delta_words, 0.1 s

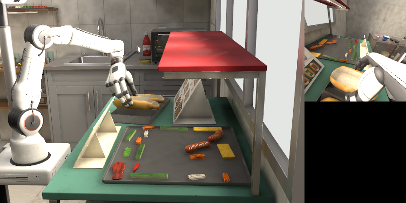R -106 448 1642, 40 91 -12, -27 0 -96, 84, tips 21 12 177, 34 118 178, 9 117 178, -15 61 79, -31 60 72. Base. Camera 540, -1 27 96, 100 2 0

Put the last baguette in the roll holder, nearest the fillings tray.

R left 1 down 17 near 2 tipaway 0 close 14t500510500i500494500m500497499r500500500l501500500 B500500500
